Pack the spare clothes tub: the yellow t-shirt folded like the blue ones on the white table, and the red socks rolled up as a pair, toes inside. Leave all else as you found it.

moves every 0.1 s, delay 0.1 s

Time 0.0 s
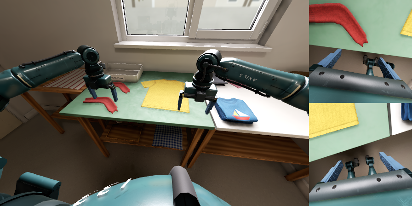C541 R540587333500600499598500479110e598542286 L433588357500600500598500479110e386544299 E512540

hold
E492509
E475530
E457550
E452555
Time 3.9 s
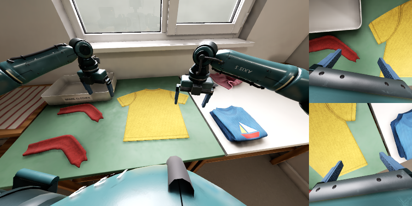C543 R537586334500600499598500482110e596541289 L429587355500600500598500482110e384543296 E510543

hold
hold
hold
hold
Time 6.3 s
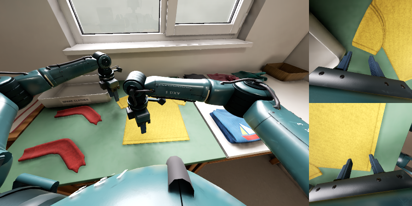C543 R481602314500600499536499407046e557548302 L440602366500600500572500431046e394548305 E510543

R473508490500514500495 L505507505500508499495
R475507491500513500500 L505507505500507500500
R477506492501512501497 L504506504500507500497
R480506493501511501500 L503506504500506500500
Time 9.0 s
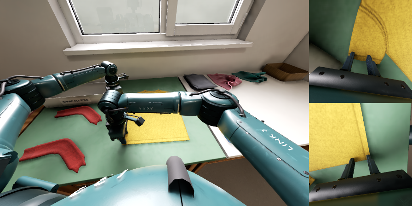C543 R464613308500600500505500400036e539555300 L443613369500600500559500419036e398552308 E510543

R500504500 L500503500
R500504500
R500503500 L500504500
R500504500
hold
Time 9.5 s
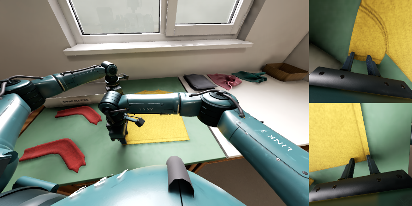C543 R464614308500600500505500400036e539555300 L443613369500600500559500419036e398552309 E510543

R500503500500500500493 L500504500500500500494
hold
R500503501500500500500
hold
R500503501500500500497 L500503500499500500496
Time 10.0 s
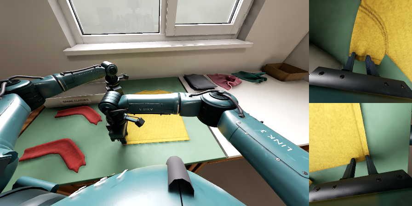C543 R464614308500600500506500400030e539555300 L443613369500600501559500419031e398552309 E510543

hold
R500503501500500500495 L500504500500500500495
hold
R500503501501500500495 L500504499500500500495
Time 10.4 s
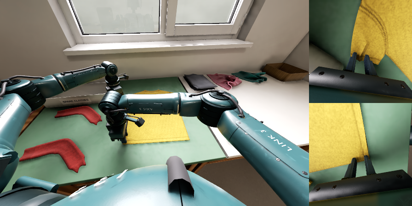C543 R464614308500600499506499400023e539555300 L443613369500600500559500419023e399552309 E510543

hold
R500503501500500500496 L499504500499500500496
hold
R500503501500500500495 L499504500500500500495
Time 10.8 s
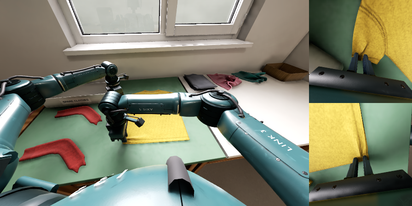C543 R464614308500600500506500400015e538555300 L443613369500600500559500419015e398552309 E510543

R500504501 L499504499500500500500
R500504501500500500497 L500504499499500500497
R500503501
R500503501500500500497 L499504500500500500497
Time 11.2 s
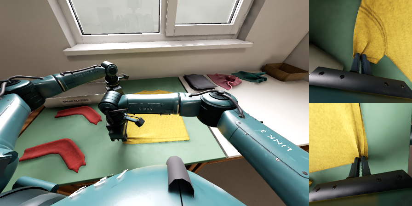C543 R464614308500600500506500400008e538555300 L443613369500600500559500419007e398552309 E510543

hold
hold
hold
R500504501
hold
hold
R500503501
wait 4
R500504501 L499505500
hold
L499504500
R500503501
hold
hold
R500504501
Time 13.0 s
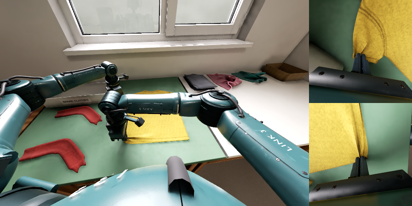C543 R464614308500600500506500400002e538555300 L443613369500600501559500419002e398552309 E510543

hold
hold
R500503501
L499505500
hold
L499504500
R500504501
hold
hold
hold
R500503501
hold
L499505500
hold
R500504501 L499504500
hold
hold
hold
R500503501
hold
hold
hold
R500504501
hold
L499505500
R500503501
hold
L499504500
R500504501
hold
hold
hold
R500503501
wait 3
R500504501
hold
L499505500
hold
R500503501
hold
hold
R501501501500500502500 L501500500499500501500
R502498502500500503500 L504495500499500503500
R504496503500500504500 L507489500500500503500
R504493502500500505500 L509485500500500503500
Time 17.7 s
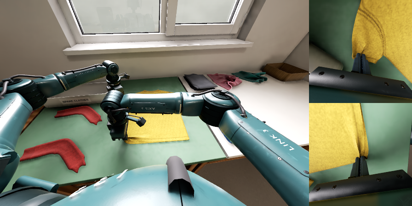C543 R465613309496600500506500400002e542555300 L445611369497600500559502419002e400551309 E510543

R504492502500500506500 L511484501499500504500
R505492502500500507500 L513483501499500505500
R507492502500500507500 L514483501500500505500
R507492502499500508500 L516483501500501505500
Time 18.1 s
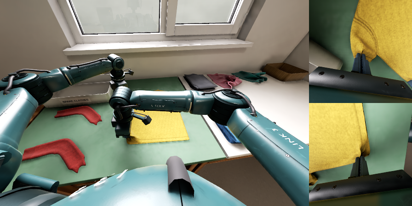C543 R467609309486599500506500400002e549555301 L450603369491600499559505419002e405548313 E510543

R507492502499500508500 L518484501499500506500
R508492502499500509500 L519484501499500506500
R510493502500500509500 L520485501500500506500
R510494502500500510500 L521486501500500506500
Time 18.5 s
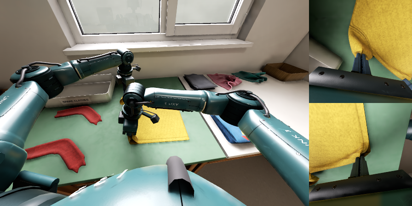C543 R470606310475597499505500400002e557557301 L457597370483599498558509419002e412546316 E510543

R510495502499500510500 L522488501500500506500
R510496502499500509500 L522489502500500506500
R509496502499500508500 L520490502500500505500
R509496502500500507500 L519492501500500505500
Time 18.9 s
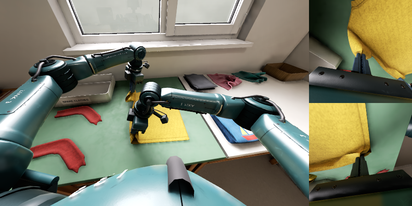C543 R474604311461592498505500400002e568560299 L466592370474597498557514419002e423543320 E510543

R508497501500500506500 L517494501500500504500
R507498501500500505500 L515495501500500503500e519492502
L508497501e512494502
R501500500500500501500
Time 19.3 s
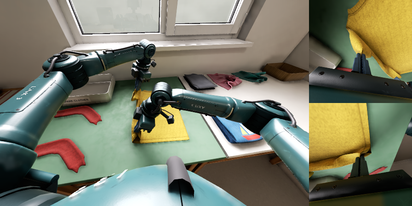C543 R478602311453588498505500400002e576563297 L473588370469595498556517419002e434539321 E510543

L500500500
hold
hold
hold
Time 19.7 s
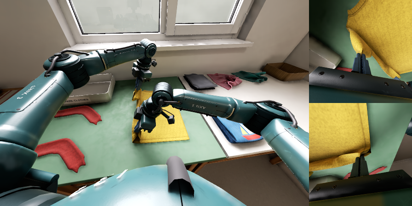C543 R478603311453588498505500400002e576563296 L473588370469595498556517419002e434539321 E510543

hold
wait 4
R503500500500500502500 L505501500501500501500
R506500501500500504500 L511503501503500502500
R508501501499500505500 L515504502504500503500
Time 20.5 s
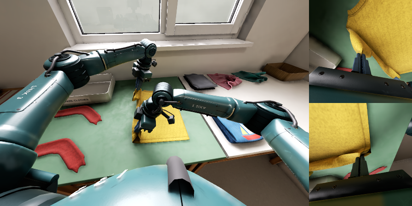C543 R478603311452588498505500400002e577563296 L474589370469595499556517419002e435539321 E510543

R508502501499500506500 L517505502505500503500
R509502501500500507500 L518506502506500503500
R510502501500500508500 L519507502506500504500
R510503501499500509500 L520509501506500504500
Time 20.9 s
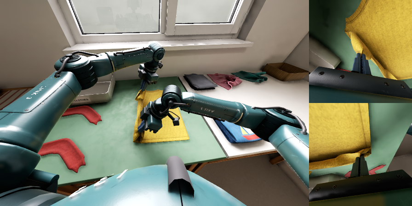C543 R482603312445583497505500400002e584567293 L481591371465593505555526421002e441540322 E510543

R510504501499500509500 L521511501507500504500
R510505501499500508500 L520512502507500504500
R509505500499500508500 L520512501506499504500
R508505500500500508500 L519513501506499504500
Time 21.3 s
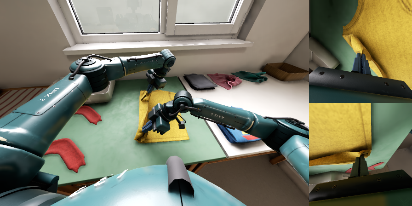C543 R486605312434575496505500400002e591572287 L490595372459590514554536424002e450542321 E510543

R508506500500500508500 L518514501506499504500
R508506501500500507500 L516515501506499504500
R508506501500500507500 L515515501505499504500
R506507501499500506500 L513515501505500503500
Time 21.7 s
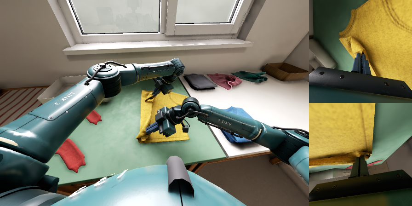C543 R489607312426567496505500400002e597577280 L498601372453586521553546429002e461546319 E510543

R505507500499500505500 L511514501504500503500
R504506500500500505500 L509513501504500502500
R504505500500500504500 L508511500503500502500
hold
